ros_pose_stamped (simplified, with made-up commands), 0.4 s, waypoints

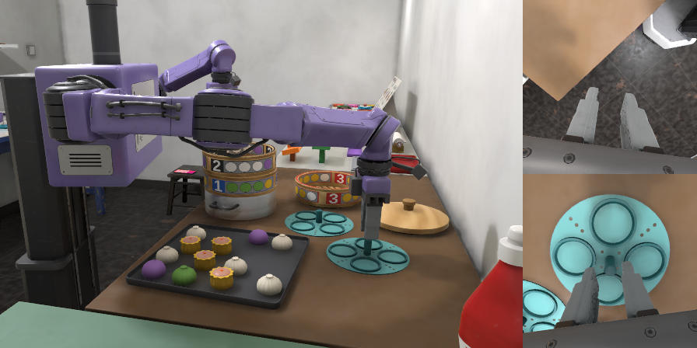R 630 -184 949, 0 -1 -100, -4 -100 1, 30. L 277 418 1091, 0 0 -100, -92 -40 0, 29. Base. Camera 396 -1025 1303, 1 96 -27, 100 -1 0
right_pose: {position: {x: 0.6298, y: -0.1838, z: 0.9494}, orientation: {x: 1.000, y: -0.020, z: 0.001, w: 0.003}}
right_gripper: {position: 0.0297}
left_pose: {position: {x: 0.2773, y: 0.4184, z: 1.0915}, orientation: {x: 0.835, y: -0.550, z: 0.002, w: 0.001}}
left_gripper: {position: 0.0289}
base: {forward: 0.0000, left: 0.0000, turn_left: 0.000}

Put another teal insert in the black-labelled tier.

right_pose: {position: {x: 0.6286, y: -0.1842, z: 0.9130}, orientation: {x: 1.000, y: -0.020, z: 0.000, w: -0.001}}
left_pose: {position: {x: 0.2772, y: 0.4180, z: 1.0914}, orientation: {x: 0.835, y: -0.550, z: 0.002, w: 0.000}}
